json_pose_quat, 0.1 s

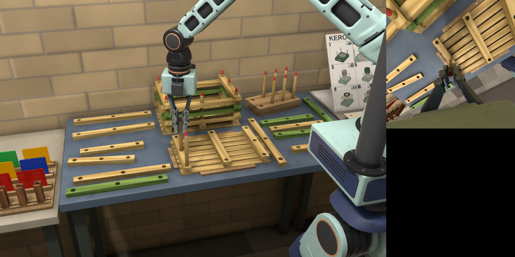R 380 437 117, 0 1 -100, -35 -94 -1, 10. Base. Camera -641 627 726, 84 -19 -51, -22 -97 -1
{"arm": {"position": [0.380, 0.437, 0.117], "rotation": [0.004, -0.984, 0.176, 0.002], "gripper": 0.010}, "base": [0.000, 0.000, 0.000]}

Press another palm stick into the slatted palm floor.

{"arm": {"position": [0.380, 0.437, 0.116], "rotation": [0.003, -0.984, 0.176, 0.002], "gripper": 0.034}}
